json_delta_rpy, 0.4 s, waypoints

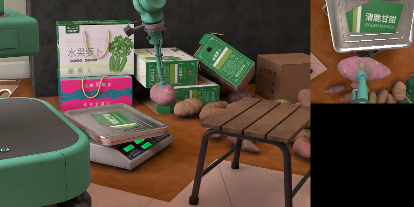R 705 296 223, 24 12 -96, -20 98 8, 0. Camera -105 -1193 641, 45 85 -27, 89 -46 1

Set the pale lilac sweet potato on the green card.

{"arm": {"position": {"x": -111.0, "y": 35.1, "z": 8.5}, "rotation": {"roll": 0.0, "pitch": 0.3, "yaw": 8.1}}}
